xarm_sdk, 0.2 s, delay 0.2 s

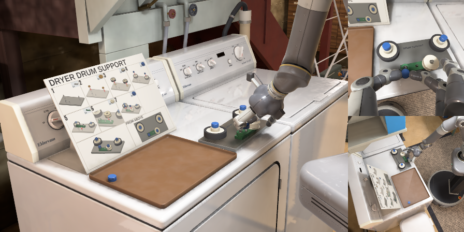R 613 16 72, 63 17 -75, 30 -95 4, 16, tips 0 -22 158, 30 94 176, 0 17 160, -30 95 176. Camera -501 694 579, 88 -34 -35, -37 -93 -3
arm.set_servo_cartesian([613.4, 16.1, 72.1, 177.3, -40.9, 19.2])
arm.set_gripper_position(88)
arm.move_thumb(0.0, -21.6, 158.2)
arm.move_index(30.3, 94.2, 176.1)
arm.move_middle(0.0, 17.5, 159.8)
arm.move_ring(-30.3, 94.9, 175.6)

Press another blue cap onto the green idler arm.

arm.set_servo_cartesian([619.6, 18.5, 70.6, 177.3, -40.9, 19.2])
arm.set_gripper_position(5)
arm.move_thumb(0.0, -13.7, 154.1)
arm.move_middle(0.0, 6.0, 153.5)
arm.move_ring(-30.3, 94.6, 175.8)
